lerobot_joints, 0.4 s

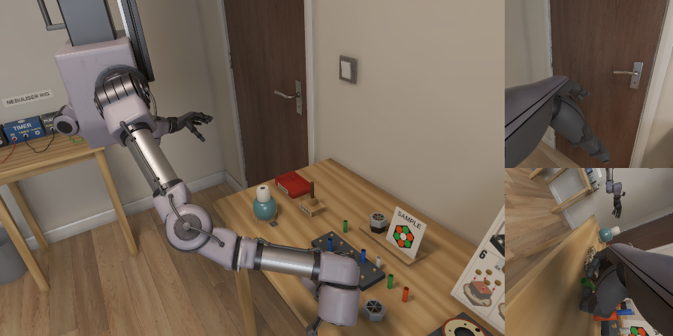R joints 12 49 55 102 -93 -140, 397 -512 8, 42 27 -86, -23 96 19, 8, tips 16 30 109, 22 62 109, 5 44 74, -11 40 67, -27 38 59. L joints -57 21 129 -75 -34 142, 288 328 159, 75 -14 -65, -48 -79 -38, 96, tips 15 12 123, 26 -105 124, 5 -106 125, -16 -106 122, -40 -102 103. Torso joints 563. Base. Camera 106 -1078 753, 22 84 -50, 95 -30 -10
{"right_j1.pos": 12.3, "right_j2.pos": 48.9, "right_j3.pos": 55.2, "right_j4.pos": 102.0, "right_j5.pos": -93.0, "right_j6.pos": -140.4, "right_grip.pos": 8, "right_thumb_x.pos": 15.7, "right_thumb_y.pos": 30.1, "right_thumb_z.pos": 108.5, "right_index_x.pos": 22.2, "right_index_y.pos": 61.9, "right_index_z.pos": 109.0, "right_middle_x.pos": 5.0, "right_middle_y.pos": 43.8, "right_middle_z.pos": 74.2, "right_ring_x.pos": -11.3, "right_ring_y.pos": 40.0, "right_ring_z.pos": 66.6, "right_little_x.pos": -27.1, "right_little_y.pos": 37.8, "right_little_z.pos": 59.1, "left_j1.pos": -56.7, "left_j2.pos": 21.3, "left_j3.pos": 129.4, "left_j4.pos": -75.3, "left_j5.pos": -34.4, "left_j6.pos": 142.3, "left_grip.pos": 100, "left_thumb_x.pos": 15.0, "left_thumb_y.pos": 12.0, "left_thumb_z.pos": 123.1, "left_index_x.pos": 25.9, "left_index_y.pos": -105.4, "left_index_z.pos": 124.4, "left_middle_x.pos": 5.0, "left_middle_y.pos": -106.2, "left_middle_z.pos": 125.3, "left_ring_x.pos": -16.1, "left_ring_y.pos": -106.4, "left_ring_z.pos": 121.7, "left_little_x.pos": -39.7, "left_little_y.pos": -102.0, "left_little_z.pos": 103.2, "t1.pos": 563.2, "forward.pos": 0.0, "left.pos": 0.0, "turn_left.pos": 0.0}

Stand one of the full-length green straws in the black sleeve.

{"right_j1.pos": 12.2, "right_j2.pos": 48.3, "right_j3.pos": 54.8, "right_j4.pos": 101.2, "right_j5.pos": -92.2, "right_j6.pos": -141.2, "right_grip.pos": 8, "right_thumb_x.pos": 15.6, "right_thumb_y.pos": 29.9, "right_thumb_z.pos": 108.5, "right_index_x.pos": 22.2, "right_index_y.pos": 62.6, "right_index_z.pos": 109.4, "right_middle_x.pos": 5.0, "right_middle_y.pos": 43.9, "right_middle_z.pos": 74.2, "right_ring_x.pos": -11.5, "right_ring_y.pos": 40.0, "right_ring_z.pos": 65.9, "right_little_x.pos": -27.3, "right_little_y.pos": 37.7, "right_little_z.pos": 59.2, "left_j1.pos": -56.9, "left_j2.pos": 21.8, "left_j3.pos": 129.5, "left_j4.pos": -75.2, "left_j5.pos": -34.7, "left_j6.pos": 142.6, "left_grip.pos": 100, "left_thumb_x.pos": 15.0, "left_thumb_y.pos": 11.9, "left_thumb_z.pos": 123.1, "left_index_x.pos": 25.9, "left_index_y.pos": -105.4, "left_index_z.pos": 124.4, "left_middle_x.pos": 5.0, "left_middle_y.pos": -106.2, "left_middle_z.pos": 125.3, "left_ring_x.pos": -16.1, "left_ring_y.pos": -106.4, "left_ring_z.pos": 121.7, "left_little_x.pos": -39.7, "left_little_y.pos": -102.0, "left_little_z.pos": 103.2, "t1.pos": 563.0, "forward.pos": 0.0, "left.pos": -0.1, "turn_left.pos": 0.0}
